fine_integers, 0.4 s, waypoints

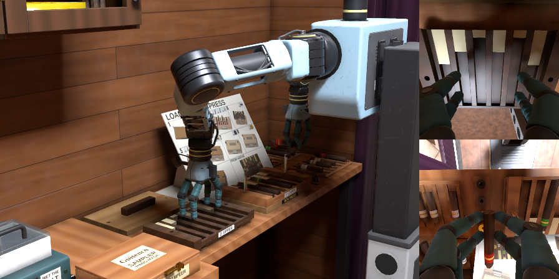R 325 -230 127, 0 0 -100, 1 100 0, 15, tips 19 -16 131, 19 16 130, -19 15 131, -19 -16 131. L 334 283 61, 0 0 -100, -1 -100 0, 86, tips 19 51 131, 19 -51 131, -19 -51 131, -19 52 131. Base. Camera -542 1417 617, 58 -78 -25, -80 -60 -1
32453,-22973,12701,-143,-31389,64,1493,1858,-1551,13059,1857,1562,13041,-1857,1526,13101,-1857,-1578,13077,33411,28306,6081,-31366,101,5,8636,1854,5115,13089,1857,-5141,13124,-1857,-5150,13101,-1857,5162,13095,0,0,0

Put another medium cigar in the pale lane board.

29239,-13318,11315,-89,-31122,1172,33,1858,-1129,12924,1857,918,12854,-1857,781,12866,-1857,-859,12846,33417,28337,6060,-31375,99,4,8633,1854,5164,13091,1857,-5206,13121,-1857,-5139,13057,-1857,5133,13098,-15,12,2
